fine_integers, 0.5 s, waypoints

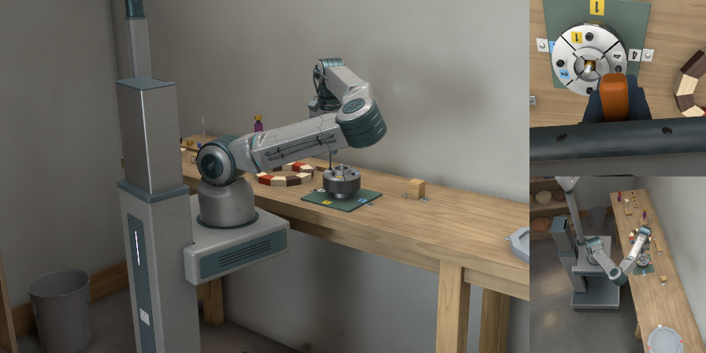R 411 -16 142, -1 1 -100, -37 93 1, 17. Base. Camera -892 -1448 720, 57 76 -32, 79 -61 -4
41145,-1560,14172,5882,-30786,-136,1731,0,0,0

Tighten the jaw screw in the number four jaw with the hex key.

41117,-1301,13955,-7606,-30391,-113,3,3,-1,0
